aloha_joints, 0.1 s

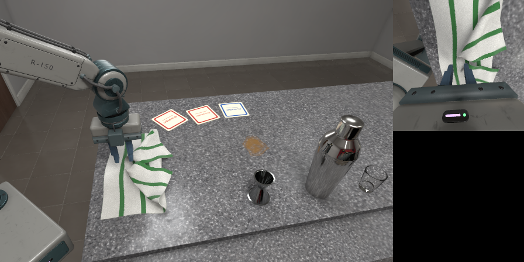R joints -61 13 10 112 -3 55 -61, 207 407 45, 1 1 -100, 72 69 1, 25. Torso joints 570. Camera 618 110 518, -41 66 -63, 83 55 3
[-1.069, 0.222, 0.179, 1.947, -0.052, 0.965, -1.061, 0.23, 0.570]

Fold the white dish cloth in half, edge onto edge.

[-1.051, 0.221, 0.182, 1.891, -0.050, 1.023, -1.110, 0.23, 0.570]
